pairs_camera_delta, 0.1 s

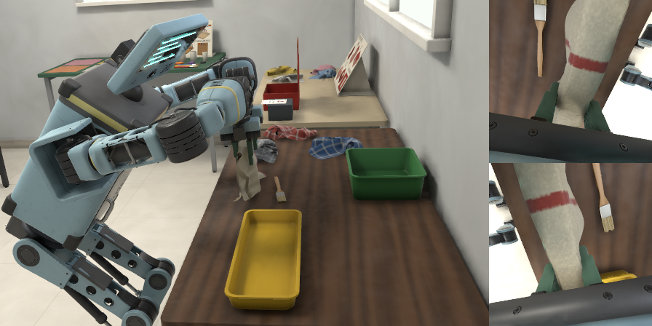R 1 -6 1476, 13 93 35, 99 -10 -11, 25. L 11 -52 1595, 14 93 34, -99 10 12, 33. Base. Camera 645, -6 -93 -35

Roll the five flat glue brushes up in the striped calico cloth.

R: position x=-26 y=+1 z=+3 rotation rx=+0.0 ry=-0.1 rz=+0.1 grip=-7 | L: position x=-27 y=+0 z=+4 rotation rx=+0.1 ry=-0.3 rz=+0.5 grip=-7 | base forward=+0 left=+0 turn_left=+0.0
